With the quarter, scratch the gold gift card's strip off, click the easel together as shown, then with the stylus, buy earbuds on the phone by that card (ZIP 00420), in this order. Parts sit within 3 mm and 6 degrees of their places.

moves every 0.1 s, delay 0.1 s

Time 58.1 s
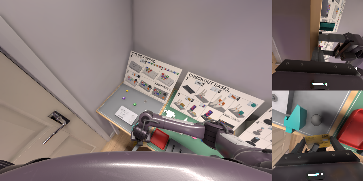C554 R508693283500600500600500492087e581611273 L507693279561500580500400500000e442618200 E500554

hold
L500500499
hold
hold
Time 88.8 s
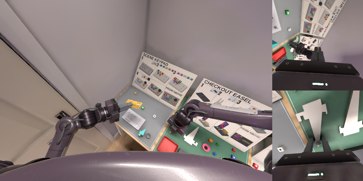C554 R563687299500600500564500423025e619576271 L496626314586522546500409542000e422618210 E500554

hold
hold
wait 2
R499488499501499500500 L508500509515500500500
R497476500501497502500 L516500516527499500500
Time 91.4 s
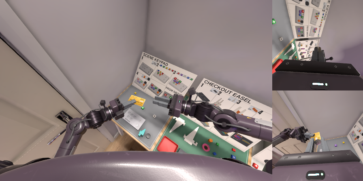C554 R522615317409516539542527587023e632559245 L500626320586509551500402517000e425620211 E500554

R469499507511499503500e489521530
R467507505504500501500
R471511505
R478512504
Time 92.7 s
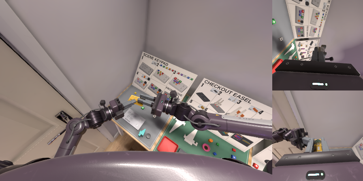C554 R505619321409507540540516590023e624572262 L500625319586509551500402517000e426620211 E500554

hold
R511502500500499501500
R520505500
R515505500
R504504498
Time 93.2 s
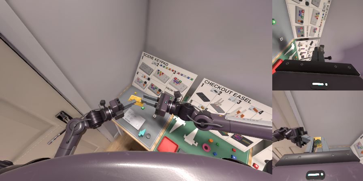C554 R510620322408506539540516590023e626571260 L500625319586509551500402517000e426620211 E500554

R495502490
R492502485
R498503496
R504505508
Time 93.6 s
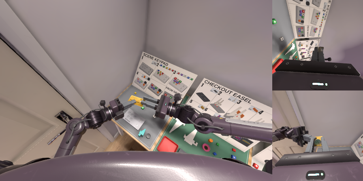C554 R509621319408505539540516590023e626571259 L500626319586510550501402518000e426620211 E500554

R501504502
R495501489
R498502495
R503504507
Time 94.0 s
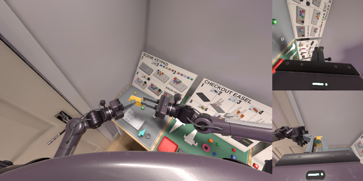C554 R509621319408505539540516590023e626572259 L500626319586510550501402518000e425620211 E500554

R500503501
R495501490
R498502496
R503505507
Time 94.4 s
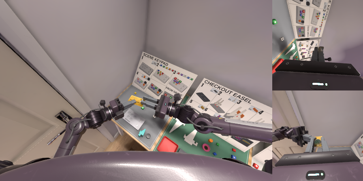C554 R509621319408505539540516590023e626572259 L500626319586510550501402518000e425620211 E500554

R501504501
R496501489
R498502495
R503505507
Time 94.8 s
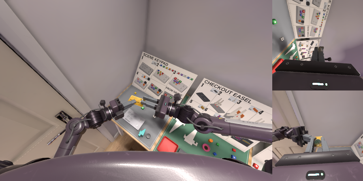C554 R509621319408505539540516590023e626572258 L500626319586510550501402518000e425620211 E500554

R501504501e499498504
R495501490
R497502496
R504506508499499499500
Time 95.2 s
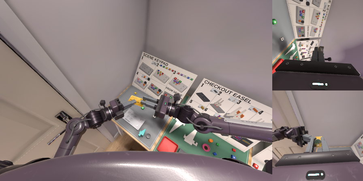C554 R508621319408505539540516590023e625572259 L500626319586510550501402518000e425620211 E500554

R506506511
hold
hold
hold
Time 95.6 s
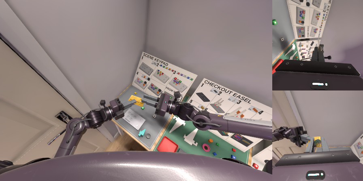C554 R510622322408505538539516591023e625572260 L500626320585510551501402518000e425620211 E500554

R496501489
R493500483
R497502494
R503505507
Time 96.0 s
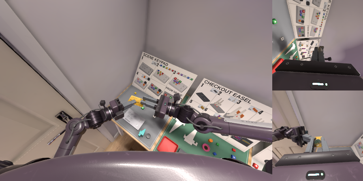C554 R509621319408505539540516590023e625572260 L500626319586510550501402518000e425620211 E500554

R501504502
R496501490
R498503494
R503505506
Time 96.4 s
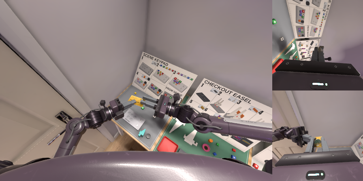C554 R508621319408505539540516590023e625572259 L500626319586510550501402518000e425620211 E500554

R501504501
R496501490
R498503495
R503505507
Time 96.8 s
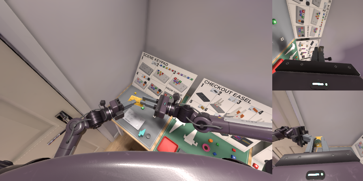C554 R508621319408506539539516591023e625572259 L500626319586510550501402518000e425620211 E500554

R501504501
R496501490
R498503495 L499498499
R503505507
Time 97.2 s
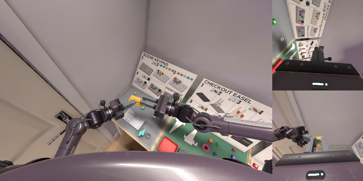C554 R508621319408506539539516591023e625572259 L500626319586510550501402518000e425620211 E500554

R501504502
R496501490
R498502495
R503505507
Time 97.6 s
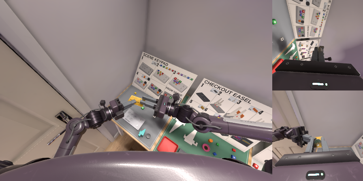C554 R508621320408505539540516591023e625573259 L500626319586510550501402518000e425620211 E500554

R501504501e499498505
R496501490
R498502495
R503505507
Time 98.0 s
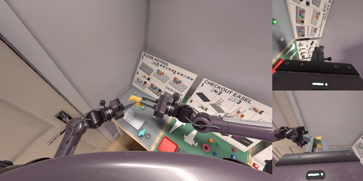C554 R508621320408505539540516591023e625572260 L500626319586510550501402518000e425620211 E500554

R501504501
R495501489
R497502495
R503505507
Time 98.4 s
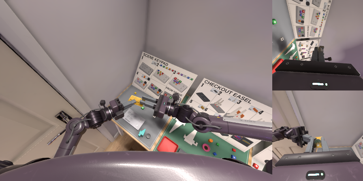C554 R507621319408505539539516591023e625572260 L500626319586510550501402518000e425620211 E500554

R501504502
R496501490
R498502495
R503505506
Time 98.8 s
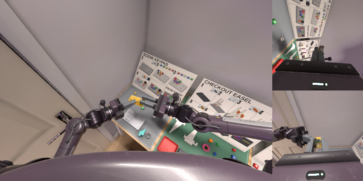C554 R507621320408505539540516591023e625572260 L500626319586510550501402518000e425620211 E500554

R500504501
R495501490
R498502495
R503505507
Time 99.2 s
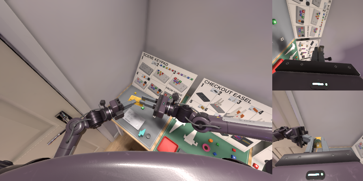C554 R507621320408505539540516590023e625573260 L500626319586510550501402518000e425620211 E500554

R501504501
R496501489
R498502495
R503505507
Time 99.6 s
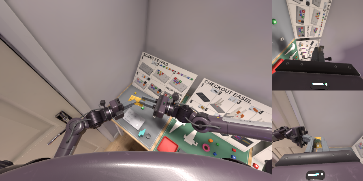C554 R507621320408505539540516590023e625573260 L500626319586510550501402518000e425620211 E500554

R500503502
R495501490
R498502495
R503505506
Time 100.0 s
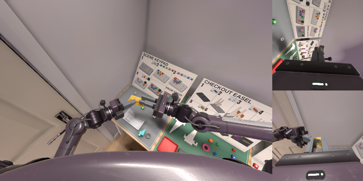C554 R507621320408505539540516590023e625573260 L500626319586510550501402518000e425620211 E500554

R501504501
R496501490
R498502495
R503505508
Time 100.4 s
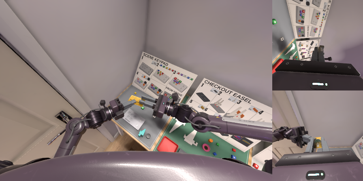C554 R507621320408505539540516590023e625573260 L500626319586510550501402518000e425620211 E500554

R505506511
Re499497505
hold
R501503500
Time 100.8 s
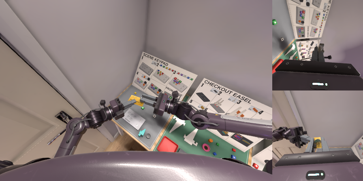C554 R508622323408505538539516591023e624573262 L500626320585510551501402518000e425620211 E500554

R500503498
R496501490
R493499484
R497502494
